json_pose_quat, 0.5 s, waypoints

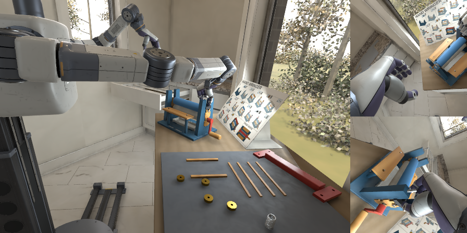R 702 82 1013, 32 21 -92, -49 87 3, 9, tips 15 30 124, 15 63 125, 7 44 68, -10 41 61, -22 40 55. L 471 350 1219, 0 0 -100, -98 -20 0, 42, tips 15 -18 125, 21 -75 125, 4 -76 125, -12 -76 122, -27 -78 109. Base. Camera 292 -714 1258, 28 89 -35, 96 -28 4
{"right": {"position": [0.702, 0.082, 1.013], "rotation": [0.187, -0.247, 0.949, 0.064], "gripper": 0.009, "thumb": [0.015, 0.030, 0.124], "index": [0.015, 0.063, 0.125], "middle": [0.007, 0.044, 0.068], "ring": [-0.010, 0.041, 0.061], "little": [-0.022, 0.040, 0.055]}, "left": {"position": [0.471, 0.350, 1.219], "rotation": [0.001, -0.775, 0.632, 0.002], "gripper": 0.042, "thumb": [0.015, -0.018, 0.125], "index": [0.021, -0.075, 0.125], "middle": [0.004, -0.076, 0.125], "ring": [-0.012, -0.076, 0.122], "little": [-0.027, -0.078, 0.109]}, "base": [0.000, 0.000, 0.000]}

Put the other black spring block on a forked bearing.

{"right": {"position": [0.702, 0.082, 1.042], "thumb": [0.015, 0.029, 0.124], "index": [0.015, 0.064, 0.126], "middle": [0.007, 0.043, 0.073], "ring": [-0.010, 0.041, 0.064], "little": [-0.021, 0.038, 0.058]}, "left": {"thumb": [0.016, -0.018, 0.124], "index": [0.021, -0.075, 0.126]}}
